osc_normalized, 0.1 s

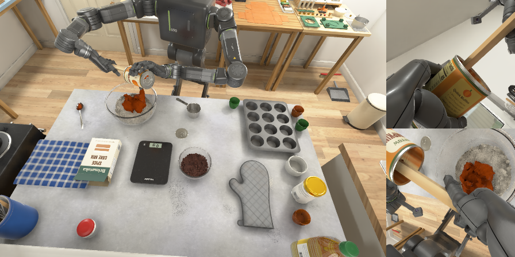R 438 -155 284, -81 55 -21, 42 30 -86, 0, tips 65 97 76, 22 44 61, 6 45 54, -12 42 47, -28 37 46. L 545 -5 306, 98 -17 -13, -5 37 -93, 59, tips 16 -10 124, 20 -85 125, 3 -82 126, -12 -83 121, -28 -86 109. Base. Camera 1067 416 865, -55 -17 -82, -35 94 4

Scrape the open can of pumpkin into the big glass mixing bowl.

[-0.010, -0.004, -0.025, -0.006, -0.012, 0.014, 1.00, 0.000, 0.000, 0.000, 0.000, 0.000, 0.000, 0.000, 0.000, 0.000, 0.000, 0.000, 0.000, 0.000, 0.000, 0.000, 0.000, 0.000, 0.000, 0.000, 0.000, 0.000, 0.08, 0.000, 0.000, 0.000, 0.000, 0.000, 0.000, 0.000, 0.000, 0.000, 0.000, 0.000, 0.000, 0.000, 0.000, 0.000, 0.000, 0.000, 0.000]
